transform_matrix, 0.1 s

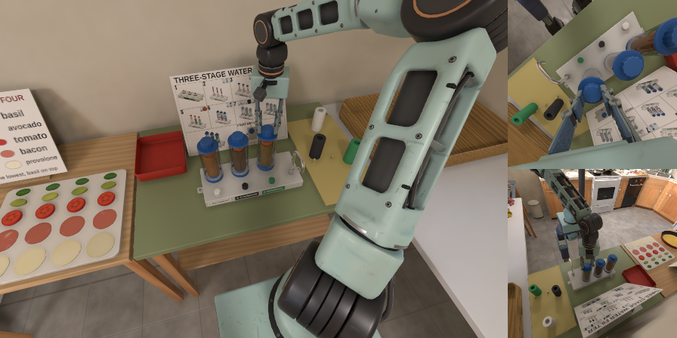R 521 -74 223, 0 0 -100, 35 94 0, 36. Base. Head -15 52. Camera -7 115 715, 60 -16 -78, -26 -96 0
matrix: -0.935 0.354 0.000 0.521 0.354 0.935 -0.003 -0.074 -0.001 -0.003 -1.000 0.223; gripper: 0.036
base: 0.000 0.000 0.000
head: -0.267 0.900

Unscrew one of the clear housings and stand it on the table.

matrix: -1.000 -0.005 -0.008 0.521 -0.005 1.000 -0.002 -0.073 0.008 -0.002 -1.000 0.223; gripper: 0.026
head: -0.266 0.899
